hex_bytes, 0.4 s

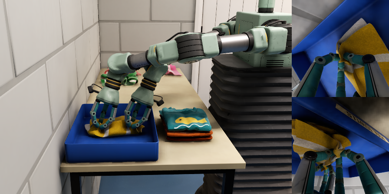R -49 457 1048, -37 89 -24, 9 -23 -97, 9, tips 0 -21 143, 7 1 146, -10 1 147. L -173 458 1042, -31 92 -25, -8 23 97, 7, tips 0 17 142, 6 -3 144, -10 -3 146. Base. Camera 506, 0 31 95, 100 -1 0

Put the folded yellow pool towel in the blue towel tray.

8048087FB800800800C968006378E7ADF9AE9F75299AAA0E800800800800800800C7A8009DA8EBA946829C05496699E1800800800
